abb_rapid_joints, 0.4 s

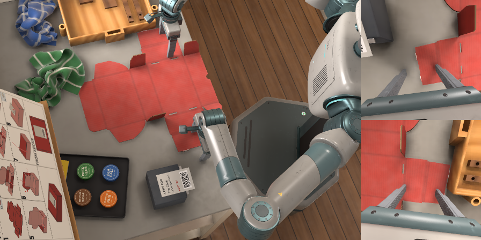R joints 88 30 -89 88 -90 87 -145, 662 -142 17, -1 5 -100, 39 -92 -5, 99. L joints 103 53 -111 125 -90 74 -86, 494 252 15, 2 -5 -100, 39 -92 6, 98. Torso joints 582. Base. Camera 672 848 1616, -6 -39 -92, -99 -11 11
T_ROB_R: MoveAbsJ [87.7,29.8,-89.4,88.0,-90.0,87.3,-145.0], vmax, fine, tool0;
T_ROB_R: g_MoveTo 98.8;
T_ROB_L: MoveAbsJ [103.5,53.2,-111.3,125.5,-89.8,73.6,-86.2], vmax, fine, tool0;
T_ROB_L: g_MoveTo 98.5;
Set_torso [582.2];
Set_base [0.0,0.0,0.0];

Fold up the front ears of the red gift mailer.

T_ROB_R: MoveAbsJ [88.0,28.8,-90.7,89.3,-91.8,87.9,-142.3], vmax, fine, tool0;
T_ROB_R: g_MoveTo 98.9;
T_ROB_L: MoveAbsJ [106.2,51.5,-109.2,126.3,-86.1,73.8,-84.2], vmax, fine, tool0;
T_ROB_L: g_MoveTo 98.7;
Set_base [0.0,-0.1,0.0];
